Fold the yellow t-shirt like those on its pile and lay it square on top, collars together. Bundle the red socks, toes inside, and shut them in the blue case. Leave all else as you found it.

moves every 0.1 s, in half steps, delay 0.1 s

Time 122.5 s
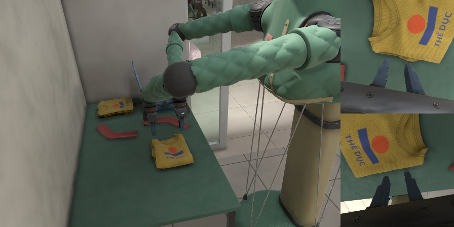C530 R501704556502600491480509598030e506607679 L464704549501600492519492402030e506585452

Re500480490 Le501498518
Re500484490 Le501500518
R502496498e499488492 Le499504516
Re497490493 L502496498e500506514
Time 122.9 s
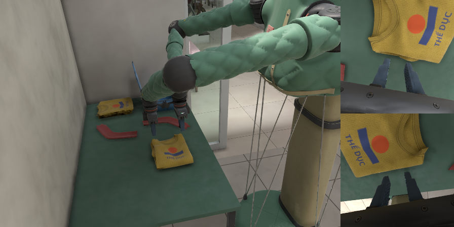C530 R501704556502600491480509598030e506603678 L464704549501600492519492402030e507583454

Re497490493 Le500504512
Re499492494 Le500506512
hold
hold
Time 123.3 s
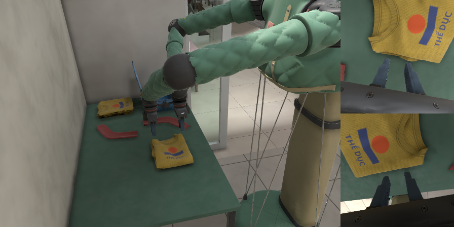C530 R501704556502600491480509598030e506601677 L464704549501600492519492402030e507581455

hold
hold
hold
hold
R505496495 L505496495 B501500499
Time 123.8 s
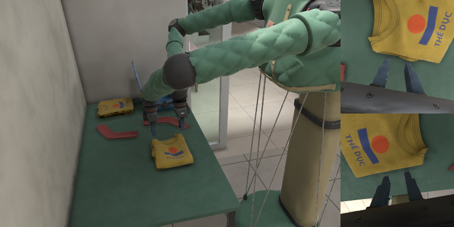C530 R501704556502600491480509598030e506601677 L464704549501600492519492402030e507581455

R508496489 L508496489500498500500 B502499497
R511496486500498500500 L511496484 B503498495
R511498484500496500500 L514496480500498500500 B505497494
R514498478500496500500 L517496474500496500500 B506496492
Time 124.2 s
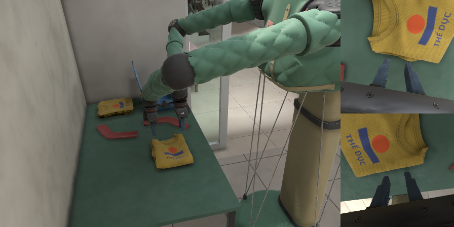C530 R501704556502600491480509598030e505602678 L465704549501600492519492402030e504581454

R517498473500496500500 L516498468500496500500 B507495491
R521496471500496502500 L521498463500496500500 B508495489
R522496467500494502500e483506469 L523496461500496500500e506498475 B509494488
R525496462500494500500 L526496456500494500500e507494473 B510493486
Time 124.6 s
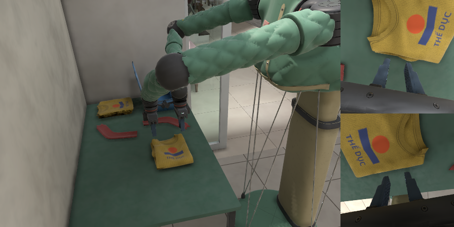C530 R501704556501600491480509598030e503605679 L465704549501600492519492402030e499580453

R525496460500494500500 L526494454500494500500e511498463 B511493485
R527500460500494500500 L529498452500494500500e511502463 B512493485
R530498457500494500500 L530498446500492500500e514504456 B513492484
R531496453500492500500 L532498443500492500500e514502456 B513491483
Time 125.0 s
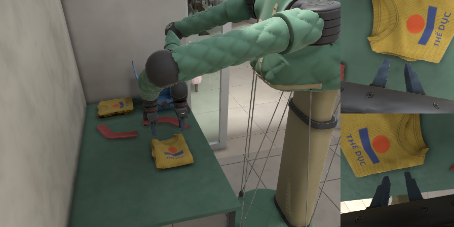C530 R501704556502600491480509598030e499607679 L464704548501600492520492402030e491577452

R531496453500492500500 L534496443500494500500 B513491482
R531496453500492500500 L534496445500494500500 B513492482
R533496451500492500500 L535496441498492500500 B514491481
R533498449500494500500 L535496439498492500500 B514491481
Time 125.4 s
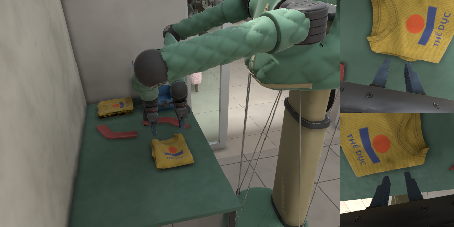C530 R501703556502600491480509597030e496611680 L465704548501600492520492402030e483576451

R531498451500494500500e478514450 L532498443500492500500 B514491481
R531498453500492500500 L532498443500492500500 B514491482
R528498454500492500500 L532496445500494500500e516494456 B513491482
R528498456500494500500 L532498447500494498500 B512492483
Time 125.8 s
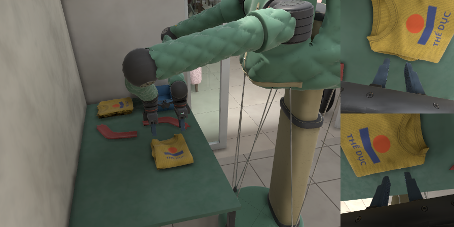C530 R501704556502600491480509598030e493615681 L464704548501600492520492402030e475574452

R530496457500494500500 L531498449500492500500 B512492484
R527498460500494500500 L529498452500494500500 B512493485
R525498462500494500500 L526498456500494500500 B511493485
R522498465500494500500e484506465 L523498459500494500500 B510494486
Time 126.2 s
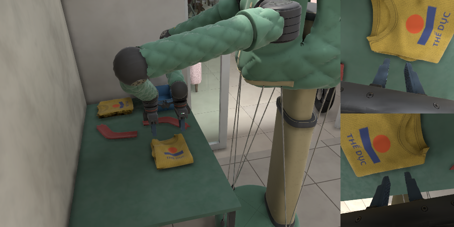C530 R501704556502600491480509598030e491619682 L464704548501600492520492402030e468573452

R521498471500494500500 L523498463498496500500 B509494488
R519496473 L520496467500496500500 B508495489
R516498476500496500500 L517496473500496500500e507496483 B507496491
R516498480 L516498478e504496489 B506496492
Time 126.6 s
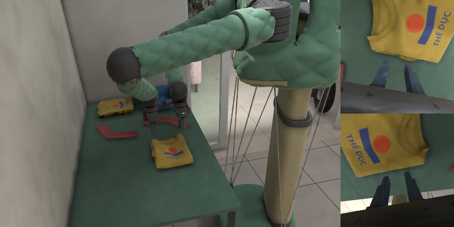C530 R501704555502600491480509598030e489620682 L464704548501600492520492402030e464572452

R513498486 L511498484500498500500 B504497494
R510498492500498500500 L510498488 B503498496
R507498495 L507496493
L504496499
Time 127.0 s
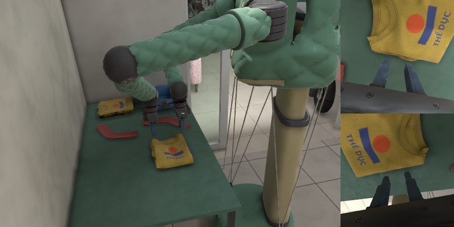C530 R501704556502600491480509598030e488621682 L464704548501600492519492402030e462572453

hold
L502498500
hold
hold
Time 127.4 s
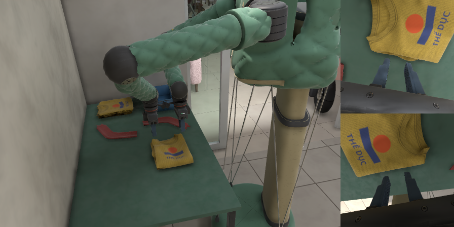C530 R501704555502600491480509598030e488621682 L465704548501600492519492402030e462572452

hold
Re489482496
Re472456487
Re461440481
Re459434477
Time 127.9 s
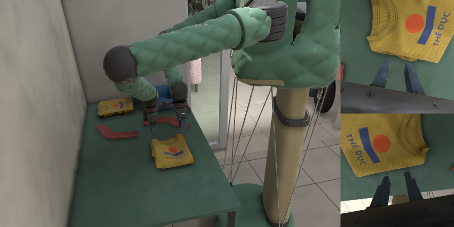C530 R501704555502600491480509598030e483614679 L464704548501600492519492402030e462572452

Re462434475
Re464436471
Re467438470
Re467434466
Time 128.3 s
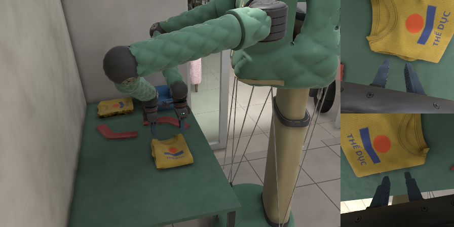C530 R501704555502600491480509598030e475600673 L464704548501600492519492402030e462572452

Re468432462
Re472436463
Re479450468
hold
